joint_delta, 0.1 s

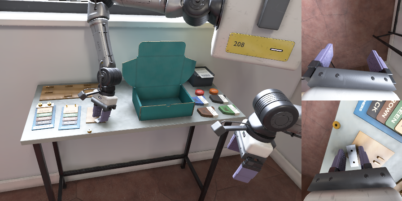R joints 33 96 -95 119 22 -33 93, 230 -535 825, 28 -13 -95, -43 -90 0, 36. L joints 54 13 -68 104 -121 99 -7, 443 -37 963, 2 -16 -99, -100 -9 0, 94. Torso joints 397. Base. Camera 900 -199 1395, -82 -16 -54, -25 97 8

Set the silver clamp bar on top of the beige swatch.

R499498500498498500502475 B500500500
